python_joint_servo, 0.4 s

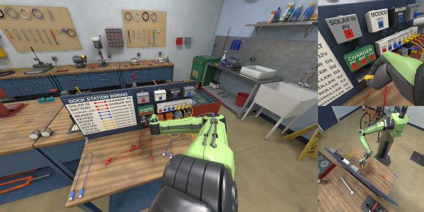R joints -24 70 113 -66 152, 461 -527 203, 73 -5 -68, -2 -100 6, 1, tips 14 36 124, 19 59 125, 7 45 63, -10 43 56. Torso joints 859. Base. Head -60 36. Camera 94 -76 750, 41 -70 -58, -86 -50 0
arm.servo_j([-0.422, 1.229, 1.965, -1.147, 2.654])
arm.gripper.move(0.001)
arm.move_thumb(0.014, 0.036, 0.124)
arm.move_index(0.019, 0.059, 0.125)
arm.move_middle(0.007, 0.045, 0.063)
arm.move_ring(-0.010, 0.043, 0.056)
torso.move(0.859)
base.move(0.000, 0.000, 0.000)
head.move(-1.044, 0.620)

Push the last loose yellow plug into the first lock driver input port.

arm.servo_j([-0.317, 1.038, 1.799, -1.319, 2.785])
arm.gripper.move(0.000)
arm.move_thumb(0.018, 0.054, 0.116)
arm.move_index(0.019, 0.040, 0.117)
